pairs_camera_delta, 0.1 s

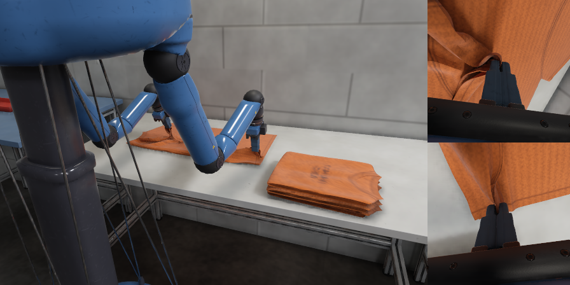R 175 22 1283, 11 83 55, 36 -55 76, 4. L -230 -87 1540, 20 63 75, 31 -77 56, 2. Base. Camera 599, -3 -92 -40

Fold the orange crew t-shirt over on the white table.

R: position x=+6 y=-5 z=+6 rotation rx=-2.3 ry=-0.4 rz=+1.1 grip=+1 | L: position x=+3 y=-8 z=+11 rotation rx=-2.3 ry=-0.4 rz=+1.1 grip=-2 | base forward=+0 left=+0 turn_left=+0.0
